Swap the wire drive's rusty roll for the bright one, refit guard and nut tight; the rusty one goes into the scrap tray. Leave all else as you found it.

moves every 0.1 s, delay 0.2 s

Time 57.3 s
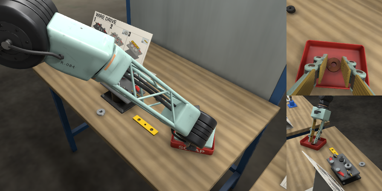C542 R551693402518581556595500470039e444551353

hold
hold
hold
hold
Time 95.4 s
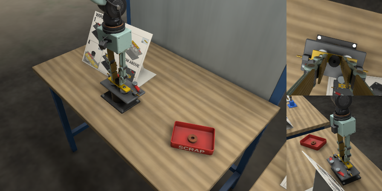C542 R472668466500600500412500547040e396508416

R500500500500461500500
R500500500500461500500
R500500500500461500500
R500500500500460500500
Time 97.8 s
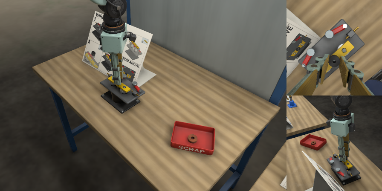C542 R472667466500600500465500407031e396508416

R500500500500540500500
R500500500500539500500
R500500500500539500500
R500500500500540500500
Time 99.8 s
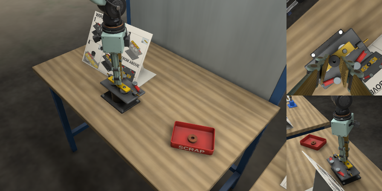C542 R472668466500600500522500597031e396508416

R500500500500540500500
R500500500500540500500
R500500500500540500500
R500500500500540500500
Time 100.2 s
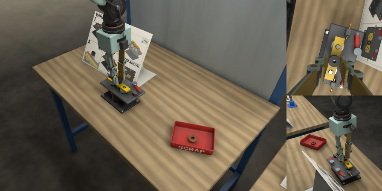C542 R472668466500600500575500567031e396508416

R500500500500539500500
R500500500500539500500
R500500500500540500500
R500500500500540500500
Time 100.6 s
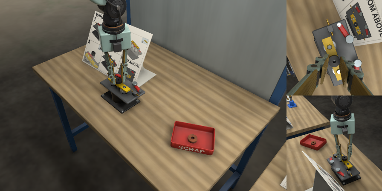C542 R472668466500600500600500504031e396508416

R500500500500540500500
R500500500500539500500
R500500500500539500500
R500500500500534500510
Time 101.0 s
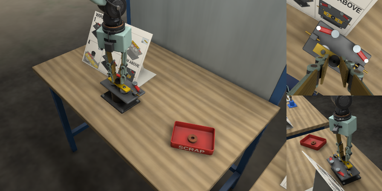C542 R472668466500600500584500446031e396508416

R500500500500518500509
hold
hold
R500500500500493500500
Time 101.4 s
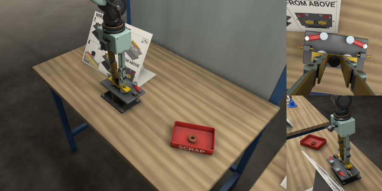C542 R472668466500600500568500427040e396508416

R500500500500478500500
R500500500500465500500
R500500500501460500500
R500500500501459500500
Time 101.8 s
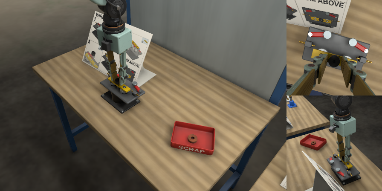C542 R472668466500600500591500458040e396508416

R500500500500460500500
R500500500500461500500
R500500500500460500500
R500500500500460500500
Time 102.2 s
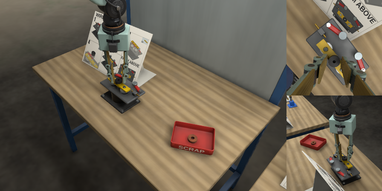C542 R472668466500600500599500511040e396508416

R500500500500460500500
R500500500500461500500
R500500500500461500500
R500500500500460500500
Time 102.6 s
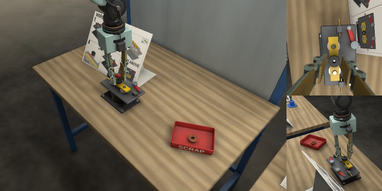C542 R472668466500600500570500572040e396508416

R500500500500460500500
R500500500500460500500
R501500500500461500500
R501500500500461500500
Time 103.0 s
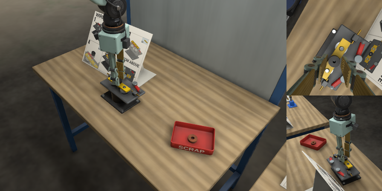C542 R472668466500600500522500598040e396508416

R500500500500461500500
R500500500500461500500
R500500500500460500500
R500500500501460500500
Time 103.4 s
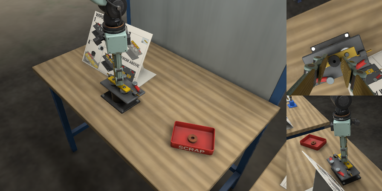C542 R472668466500600500455500589040e396508416

R500500500501461500500
R500500500500461499500
R500500500500460499500
R499500500500460500500
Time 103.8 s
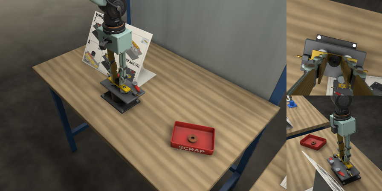C542 R472668466500600500416500554040e396508416

R500500499500461500500
R500500500500461500500
R500500500500460500500
R500500500500460500500
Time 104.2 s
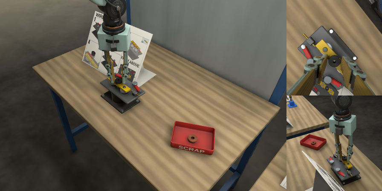C542 R472668466500600500400500495040e396508416

R500500500500461500500
R500500500500461500500
R500500500500460500500
R500500500500460500500
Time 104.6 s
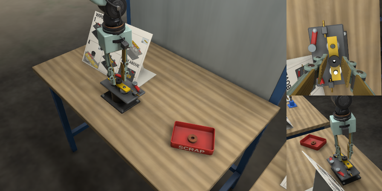C542 R472668466500600500426500432040e396508416

R500500500500461500500
R500500500500461500500
R500500500500461500500
R500499500500471499500
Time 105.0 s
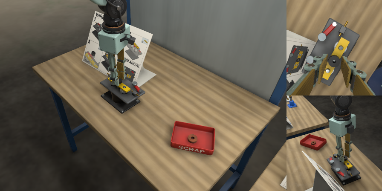C542 R472668466499600500479500402040e396508416

R500500500500487500500
R500500500
R501501500501501500460
hold
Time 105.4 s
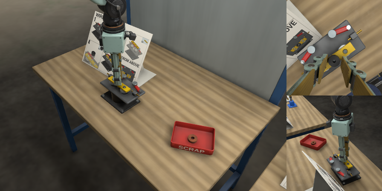C542 R472668466500600500498500400040e396508416

hold
hold
hold
hold
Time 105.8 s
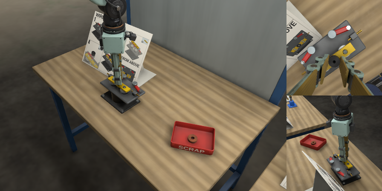C542 R472668466500600501497501400031e396508416

R500500500499517500500
R500500500499534500500
R500500500500539500500
R500500500500540500500
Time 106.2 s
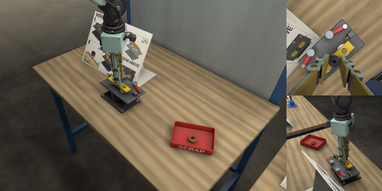C542 R472668466500600500472500404031e396508416

R500500500500540500500
R500500500500540501500
R500500500500540501500
R500500501500540500500
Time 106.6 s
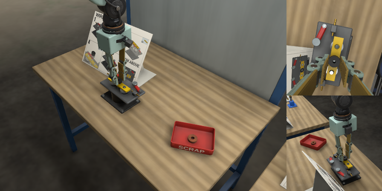C542 R472668466500600501417500444031e396508416

R500500501499539500500
R500500501500540501500
R500500500501540501500
R500500500501539500500
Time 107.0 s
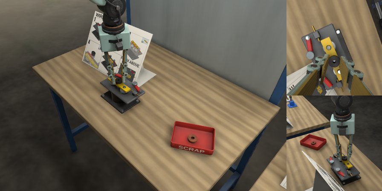C542 R472668466500600500400500495031e396508416

R500500501500539501500
R501500501500540501500
R501500501500540500500
R501500500500540500500
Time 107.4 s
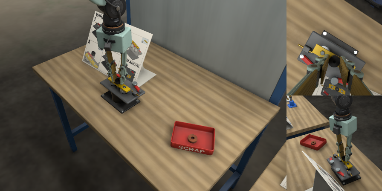C542 R472668466500600500416500554031e396508416

R501500500500539500500
R501500500500539500500
R501500500500540500500
R501500500500540500500
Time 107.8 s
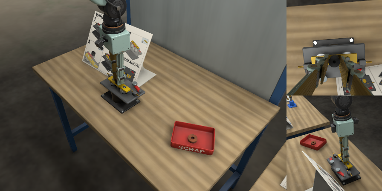C542 R472668466500600500462500592031e396508416

R501500500500539500500
R501500500500539500500
R501500500500540500500
R501500500500540500500
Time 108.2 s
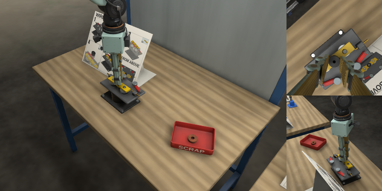C542 R472668466500600500522500598031e396508416

R501500500500540500500
R501500500500540500500
R501500500500539500500
R501500500500539500500
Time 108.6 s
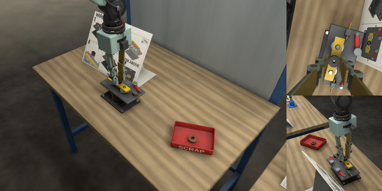C542 R472668466500600500575500566031e396508416

R501500500500540500500
R501500499500540500500
R500500499500540500500
R500500500500539501500
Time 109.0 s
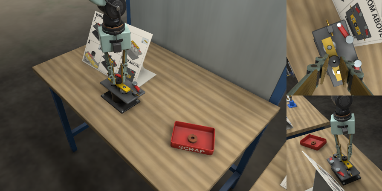C542 R472668466500600500600500503031e396508416

R500500500500539501500
R500500499500539501500
R500500499500540501500
R500500499500534501510
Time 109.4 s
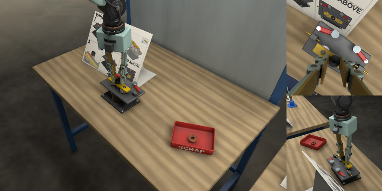C542 R472668466500600500588500452031e396508416

R500500500500517501509
R500500500500504501500
hold
R500500500500493500500
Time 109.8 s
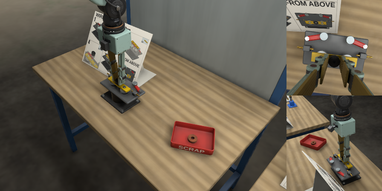C542 R472668466500600500568500427040e396508416

R500500500500477500500
R500500500500464500500
R500500500500459500500
R500500500500459500500
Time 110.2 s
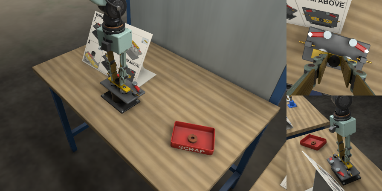C542 R472668466500600500588500452040e396508416

R500500500500460500500
R500500500500460500500
R500500500500459500500
R500500500500459500500
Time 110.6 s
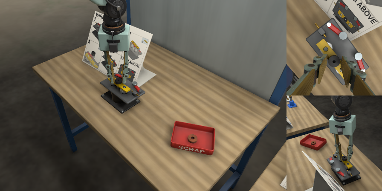C542 R472668466500600500599500513040e396508416

R500500500500460500500
R500500500500460500500
R500500500500460500500
R500500500500459500500
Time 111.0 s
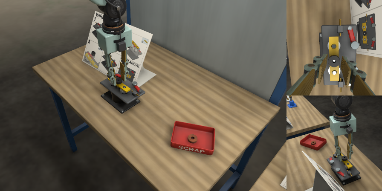C542 R472668466500600500567500574040e396508416

R500500500500459500500
R500500500500460500500
R500500500500460500500
R500500500500460500500
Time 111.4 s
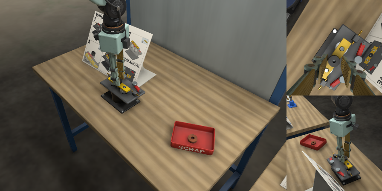C542 R472668466500600500511500599040e396508416

R500500500500459500500
R500500500500460500500
R500500500500460500500
R500500500500460500500
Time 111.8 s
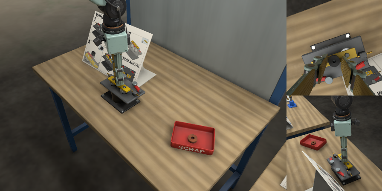C542 R472668466500600500457500590040e396508416

R500500500500459500500
R500500500500459500500
R500500500500460500500
R500500500500460500500
